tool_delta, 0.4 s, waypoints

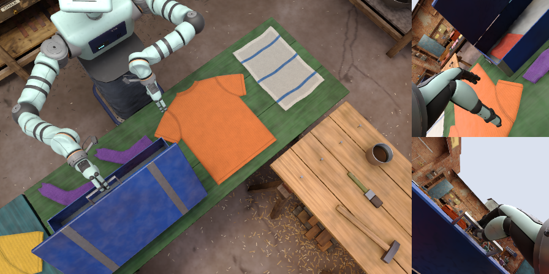R -312 1052 165, 48 65 -59, 41 -76 -50, 0, tips 13 37 104, 19 43 106, 3 40 102. L -188 1259 568, 0 100 1, -62 0 79, 81, tips 13 10 103, 18 -89 104, 3 -90 105. Base. Camera 1470, 2 95 31, 100 -2 0

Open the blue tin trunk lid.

R501506496499500500500t503523489i497483492m500498500 L500501499
